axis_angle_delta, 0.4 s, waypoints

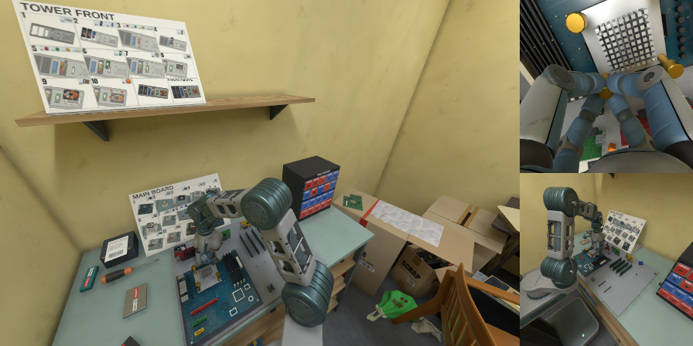R 518 62 83, 0 0 -100, 90 43 0, 9, tips 0 -14 156, 14 0 157, 0 14 157, -15 0 157. Base. Camera 19 118 739, 76 -44 -48, -50 -87 0

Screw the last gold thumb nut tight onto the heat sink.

position: 0.0 -0.1 0.1; rotation: 0.00 0.00 -1.00 51.5; gripper: 0.0; thumb: 0.0 2.6 -1.8; index: -3.9 0.0 -3.1; middle: 0.0 -3.8 -3.1; ring: 3.9 0.0 -3.1
